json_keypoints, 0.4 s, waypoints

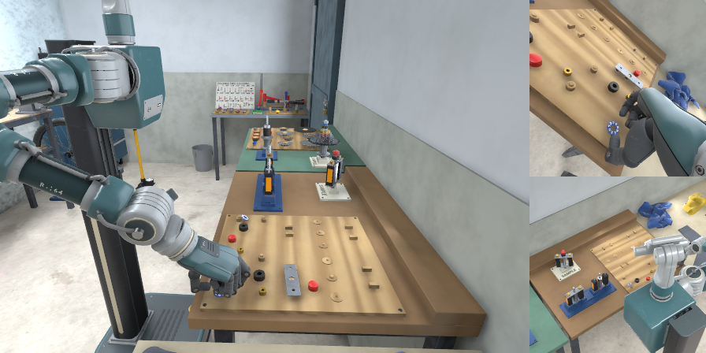R 383 -418 10, -2 8 -100, 98 21 0, 20, tips 16 22 106, 17 71 108, 7 43 74, -10 40 66, -21 39 59. Base. Camera 498 -869 440, -6 92 -38, 100 7 1
{"arm": {"points": [385.1, -427.9, 129.9, 363.6, -422.5, 10.3, 402.8, -414.0, 10.4], "thumb": [16.2, 22.3, 106.3], "index": [16.7, 71.4, 107.6], "middle": [6.6, 43.3, 74.0], "ring": [-9.8, 40.5, 65.9], "little": [-21.5, 39.0, 59.2]}, "base": [0.0, 0.0, 0.000]}

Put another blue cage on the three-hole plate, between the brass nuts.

{"arm": {"points": [384.9, -428.0, 115.5, 363.6, -422.6, -4.1, 402.6, -414.1, -4.1], "thumb": [15.7, 22.1, 106.6], "index": [16.5, 71.5, 107.6], "middle": [6.6, 43.7, 73.5], "ring": [-9.8, 40.5, 66.1], "little": [-21.0, 38.9, 58.8]}, "base": [-0.1, -0.1, 0.000]}
